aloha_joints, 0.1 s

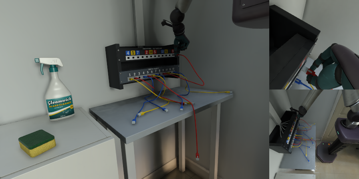R joints 20 47 14 100 91 -39 -29, 600 -179 1052, 30 2 -95, 15 -99 2, 3, tips 15 33 125, 16 57 125, 6 45 62, -10 43 56, -22 42 51. Torso joints 871. Base. Camera -43 588 1031, 82 -53 -20, -56 -83 -8
[0.355, 0.815, 0.250, 1.737, 1.587, -0.687, -0.513, 0.03, 0.015, 0.033, 0.125, 0.016, 0.057, 0.125, 0.006, 0.045, 0.062, -0.010, 0.043, 0.056, -0.022, 0.042, 0.051, 0.871, 0.000, 0.000, 0.000]

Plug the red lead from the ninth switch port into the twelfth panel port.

[0.357, 0.820, 0.254, 1.724, 1.606, -0.695, -0.541, 0.00, 0.017, 0.046, 0.121, 0.018, 0.045, 0.120, 0.006, 0.045, 0.062, -0.011, 0.043, 0.055, -0.022, 0.041, 0.051, 0.871, 0.000, 0.000, 0.000]
